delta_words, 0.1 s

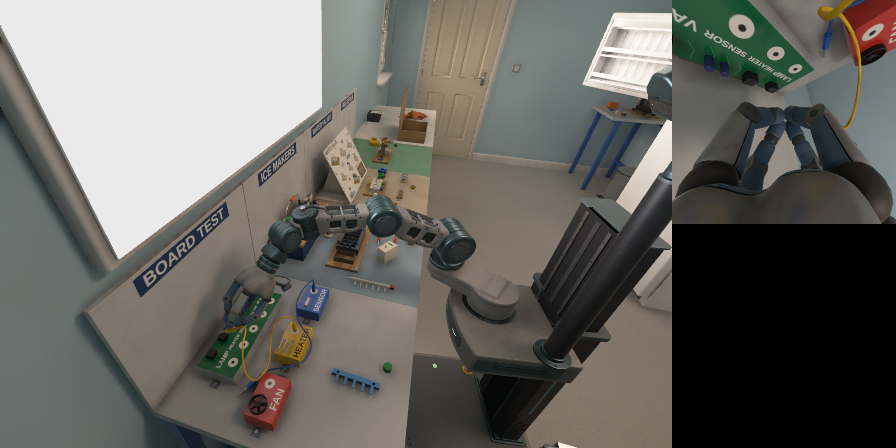R -258 680 524, -50 69 -53, -5 -63 -77, 7, tips 0 -11 157, 13 0 160, 0 15 160, -10 0 158. Base. Camera 824, 1 57 82, 100 -2 0

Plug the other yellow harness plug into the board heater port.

R right 5 up 1 away 2 tipnear 5 cw 6 tipright 5 close 7t500503498i489500495m500490495r505500497 B500500500
